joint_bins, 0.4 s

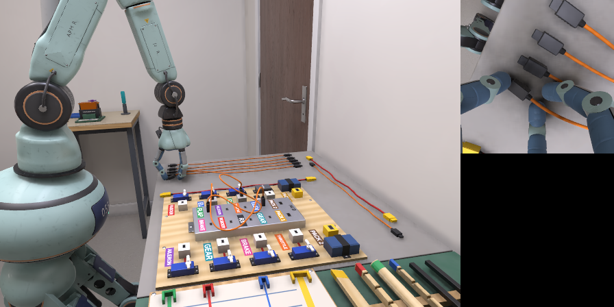R joints -13 16 142 -6 14 17, 275 68 15, 0 0 -100, 100 2 0, 27, tips 0 -38 147, 12 7 146, -12 7 146. Torso joints 270. Base. Camera 302 -831 367, 15 94 -31, 98 -17 -4

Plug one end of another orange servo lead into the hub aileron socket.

128 128 128 128 127 127 26 128 129 127 121 123 128 136 124 128 128 128 128 128
